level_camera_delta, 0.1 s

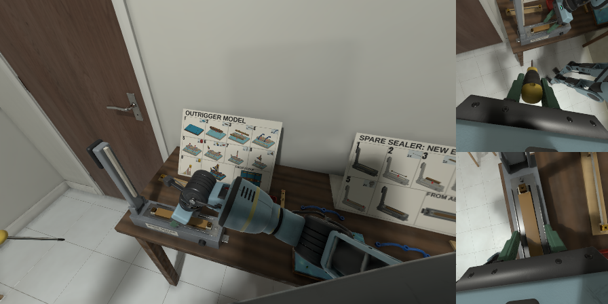R -167 563 323, -46 88 13, 27 0 96, 51. L -436 289 131, 33 88 34, 71 0 -71, 33. Base. Head -10 41. Camera 642, 0 66 75, 100 0 0

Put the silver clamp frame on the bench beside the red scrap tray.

R500489500500500500491 L500500500500500500467 B500500500 E500500
